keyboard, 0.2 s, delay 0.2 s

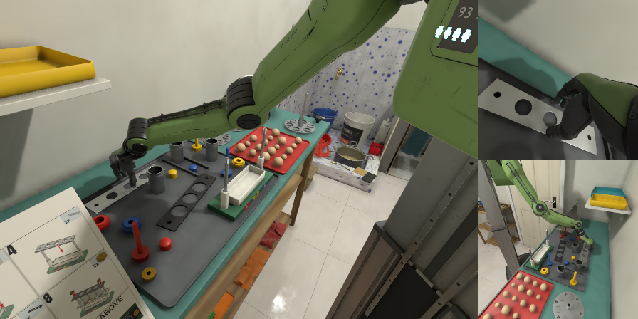R -315 508 630, 0 100 3, -78 -2 62, 48, tips 15 15 125, 23 78 126, 6 78 126, -10 40 66. Base. Camera 545, 4 55 84, 100 -7 0

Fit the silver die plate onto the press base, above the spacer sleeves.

> f3
